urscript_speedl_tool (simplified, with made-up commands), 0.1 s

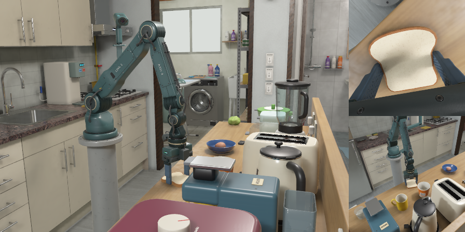R 3 468 1173, 0 100 0, 71 0 70, 82. Camera 483, 0 20 98, 100 2 0

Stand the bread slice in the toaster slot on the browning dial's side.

speedl(in_tool([-0.005, -0.018, 0.000, 0.00, 0.02, 0.04]), a=5)
rq_move(65)
